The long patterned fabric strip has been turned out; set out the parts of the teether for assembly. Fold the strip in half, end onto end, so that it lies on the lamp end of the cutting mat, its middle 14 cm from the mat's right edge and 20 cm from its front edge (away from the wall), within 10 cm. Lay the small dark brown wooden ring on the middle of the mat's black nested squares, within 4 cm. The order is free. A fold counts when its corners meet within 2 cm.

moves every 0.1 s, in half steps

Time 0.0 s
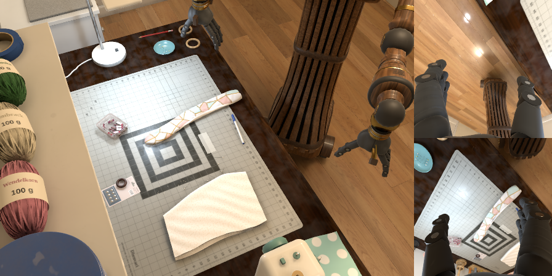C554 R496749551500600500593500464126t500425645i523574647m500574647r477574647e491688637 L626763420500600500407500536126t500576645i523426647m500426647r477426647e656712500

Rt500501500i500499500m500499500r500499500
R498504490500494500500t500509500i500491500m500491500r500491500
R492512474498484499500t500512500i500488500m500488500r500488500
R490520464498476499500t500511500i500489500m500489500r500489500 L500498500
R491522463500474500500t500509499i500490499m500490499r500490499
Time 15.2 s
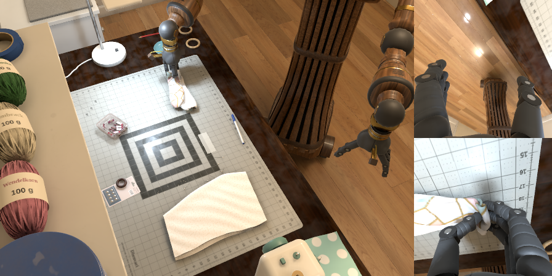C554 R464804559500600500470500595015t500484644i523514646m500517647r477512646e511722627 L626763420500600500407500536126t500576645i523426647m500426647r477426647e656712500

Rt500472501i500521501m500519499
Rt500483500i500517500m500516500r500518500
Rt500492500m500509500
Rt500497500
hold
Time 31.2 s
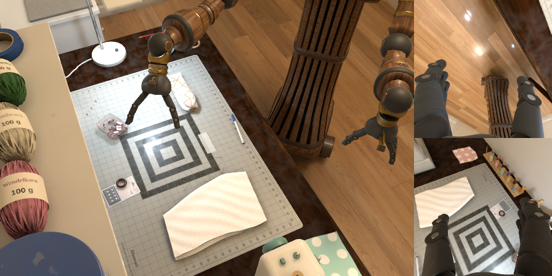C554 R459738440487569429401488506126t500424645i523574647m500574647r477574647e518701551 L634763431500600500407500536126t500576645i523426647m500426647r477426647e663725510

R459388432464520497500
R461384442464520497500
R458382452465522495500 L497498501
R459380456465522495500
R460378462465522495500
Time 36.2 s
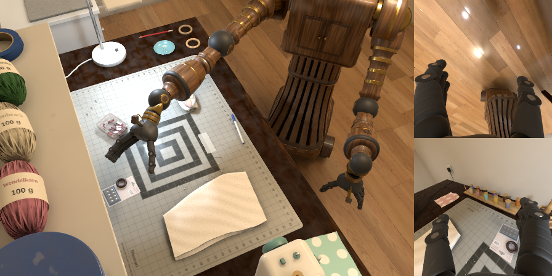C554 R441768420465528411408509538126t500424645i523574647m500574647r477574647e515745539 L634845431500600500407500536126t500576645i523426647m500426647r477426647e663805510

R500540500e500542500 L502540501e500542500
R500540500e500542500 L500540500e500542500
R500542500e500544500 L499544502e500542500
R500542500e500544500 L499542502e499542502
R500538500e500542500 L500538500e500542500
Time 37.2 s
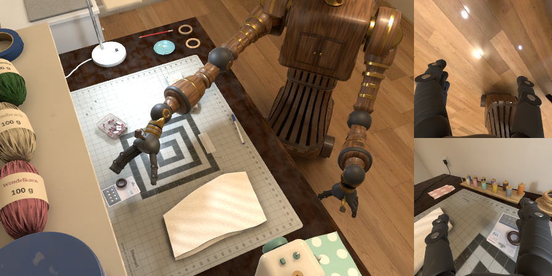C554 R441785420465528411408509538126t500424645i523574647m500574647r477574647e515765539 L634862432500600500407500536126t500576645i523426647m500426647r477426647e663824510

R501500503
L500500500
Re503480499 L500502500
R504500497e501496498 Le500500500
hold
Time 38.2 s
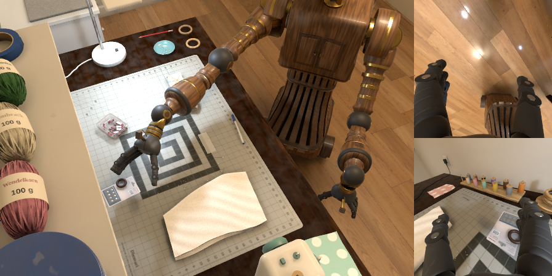C554 R441788420465528411408509538126t500424645i523574647m500574647r477574647e515767539 L634866432500600500407500536126t500576645i523426647m500426647r477426647e663827510

R498548499e500548500 L498546499e500542500
R500550500e500544500 L500550500e499544502
R502546501e500542500 L502548501e501544503
R500538500e500540500 L500538500e500540500
R500524500e500534500 L500522500e499532497
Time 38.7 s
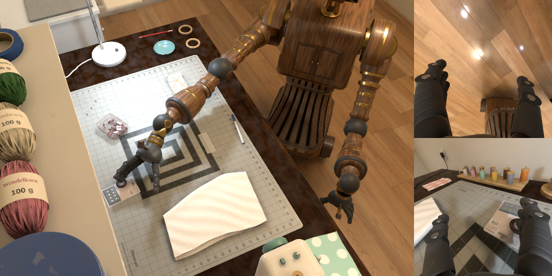C554 R441801420465528411408509538126t500424645i523574647m500574647r477574647e515779539 L634878431500600500407500536126t500576645i523426647m500426647r477426647e663838510

R500506500
hold
hold
hold
L500502500
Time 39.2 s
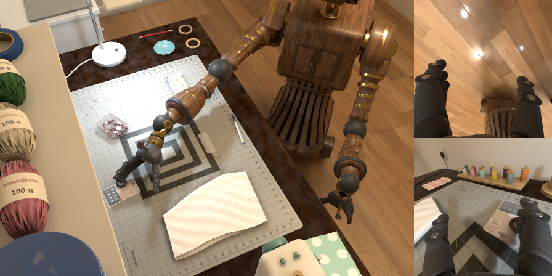C554 R441801420465528411408509538126t500424645i523574647m500574647r477574647e515780539 L634878431500600500407500536126t500576645i523426647m500426647r477426647e663840510

hold
R503500504e497516501
R503502504503500499500e499516502 Le500500500
R501506503506500496500 L500500500
R500502504507500494500 L498502499
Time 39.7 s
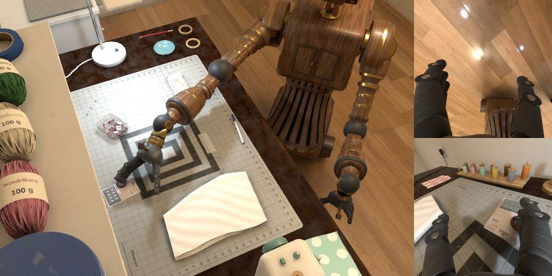C554 R442801420466531411408509538126t500424645i523574647m500574647r477574646e515781539 L634878432500600500407500536126t500576645i523426647m500426647r477426647e663840510

R505498509509500491500 L498498499
R507498510511498490500
R509498509511498490500
R511496510511498490500
R513496510512498488500
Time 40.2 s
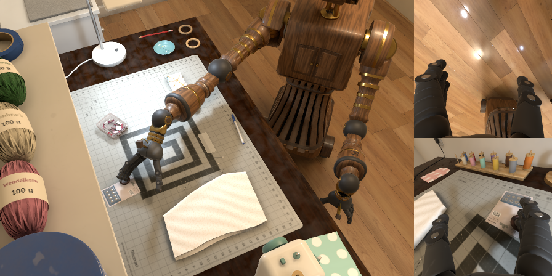C554 R444801423471543415409514538126t500424645i523574647m500574647r477574646e515781539 L634878432500600500407500536126t500576645i523426647m500426647r477426647e663840510

R515496509512498488500
R516496508509498491500
R513496506507498494500
hold
R502498501501500498500
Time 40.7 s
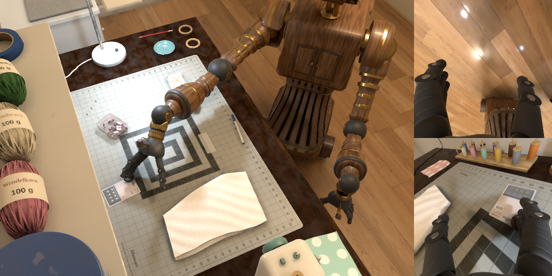C554 R447801425475551418409516538126t500424645i523574647m500574647r477574646e515780539 L634878432500600500407500536126t500576645i523426647m500426647r477426647e663840510

hold
R500498500
hold
hold
hold
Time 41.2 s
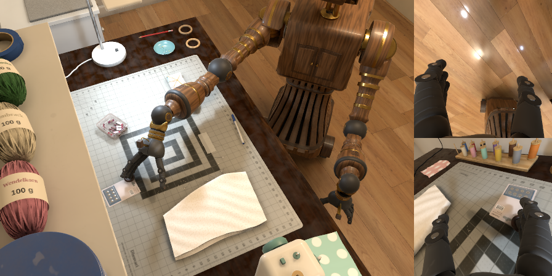C554 R447801424475551418409517538126t500424645i523574647m500574647r477574646e515779539 L634878431500600500407500536126t500576645i523426647m500426647r477426647e663840510

hold
R500496504 L500498500
hold
hold
hold
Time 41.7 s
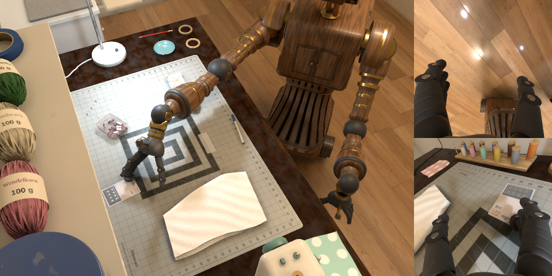C554 R446801425475551418409517538126t500424645i523574647m500574647r477574646e515781540 L634878432500600500407500536126t500576645i523426647m500426647r477426647e663840510

hold
R508498502504498495500
R516496508509498491500
R526492516513496486500
R528496524519496482500 L499498502
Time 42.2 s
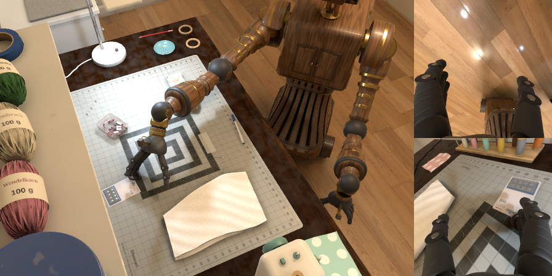C554 R451800427481559421410521538126t500424645i523574647m500574647r477574646e515780539 L634878431500600500407500536126t500576645i523426647m500426647r477426647e663840509

R535492529520496481500
R545492532521494479500
R550496534524492478500
R554492536523492475500
R556494537522492477500
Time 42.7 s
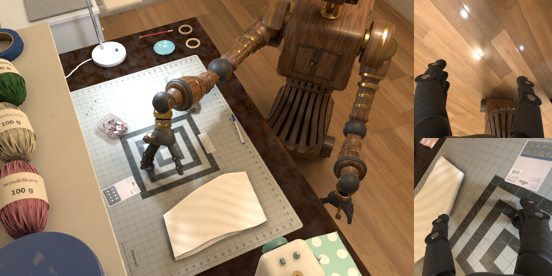C554 R464799437499576435413532538126t500424645i523574647m500574647r477574646e515780539 L634878432500600500407500536126t500576645i523426647m500426647r477426647e663840510

R554496536521492479500
R551496533518492480500
R546496530516494481500
R537498526514496484500
R528498520510496487500
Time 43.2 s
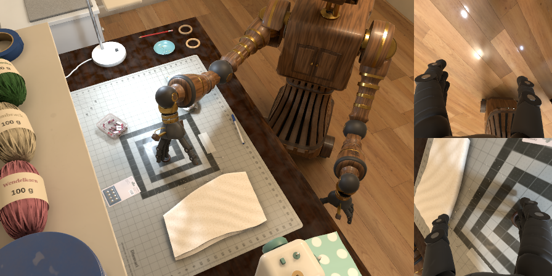C554 R476798445515583447417540539126t500424645i523574647m500574647r477574646e515782539 L634878432500600500407500536126t500576645i523426647m500426647r477426647e663840510

R519498511506496492500
R510500507
R506498505501498498500
R503498504 L500498500
hold
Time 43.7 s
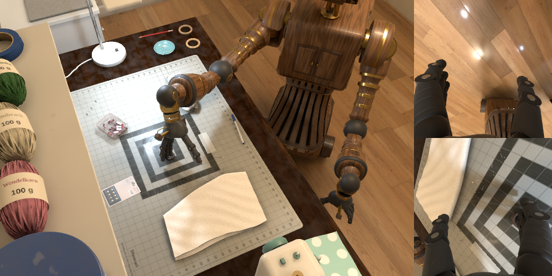C554 R479798446518584449418542539126t500424645i523574647m500574647r477574646e515783539 L634878432500600500407500536126t500576645i523426647m500426647r477426647e663840510

L498500499
R497496501
R499478502
R502462501
R511444505 L500500500
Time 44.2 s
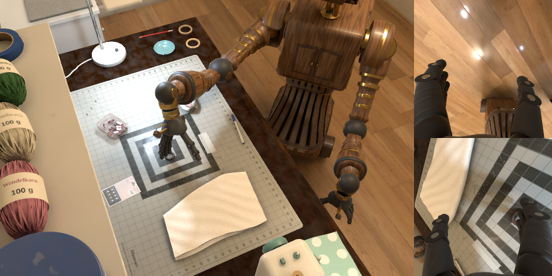C554 R479793446518584449418542539126t500424645i523574647m500574647r477574646e515779539 L634878431500600500407500536126t500576645i523426647m500426647r477426647e663840510

R520432509 L502500501
R526426516
R528428520
R525442518 L500498500
R516458512
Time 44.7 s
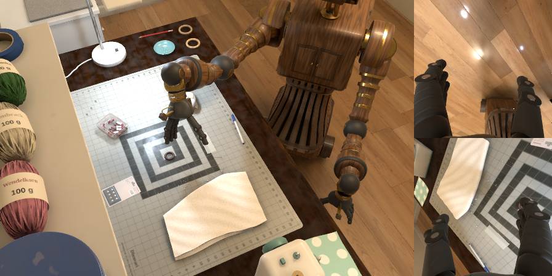C554 R485775451518584449418541539126t500424645i523574647m500574647r477574646e516775538 L634878431500600500407500536126t500576645i523426647m500426647r477426647e663840510

R508478506
R504492502
hold
hold
hold
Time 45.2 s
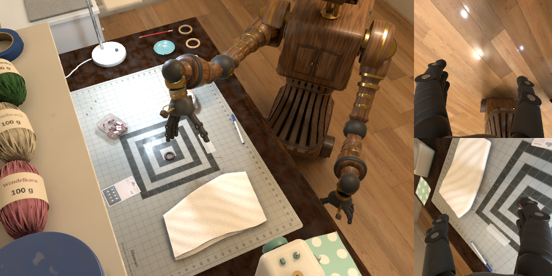C554 R486773451518584449418542539126t500424645i523574647m500574647r477574646e517773537 L634878431500600500407500536126t500576645i523426647m500426647r477426647e663840510

hold
hold
hold
hold
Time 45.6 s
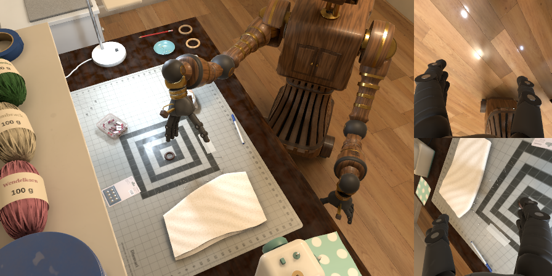C554 R486773451518584449418542539126t500424645i523574647m500574647r477574646e517773537 L634878431500600500407500536126t500576645i523426647m500426647r477426647e663840510

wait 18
R502498501
hold
R502500496 L500500500
hold
hold
hold
hold
L500500500
done
